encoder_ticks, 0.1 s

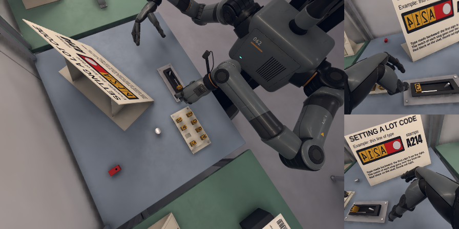R joints -19 37 56 118 -95 91 -148, 374 -412 118, 22 70 -68, 88 -44 -16, 96, tips 17 -13 122, 29 106 123, 6 107 125, -18 107 121. L joints 83 35 -64 113 -125 82 -75, 433 -140 79, -3 -38 -92, -100 -5 5, 16, tips 17 -24 123, 26 -69 124, 6 -43 70, -13 -40 62. Torso joints 552. Base. Camera 713 -14 715, -27 -13 -95, -72 69 11
1831,2471,2688,3388,964,3083,361,96,17,-13,122,29,106,123,6,107,125,-18,107,121,2995,2449,1316,3328,629,2978,1190,16,17,-24,123,26,-69,124,6,-43,70,-13,-40,62,552,0,0,2048

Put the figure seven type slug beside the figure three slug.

1831,2473,2689,3387,965,3084,362,96,17,-13,122,29,106,124,6,107,125,-18,107,121,2958,2531,1338,3323,654,2927,1102,17,17,-23,123,25,-70,124,6,-44,75,-13,-40,67,551,0,0,2048
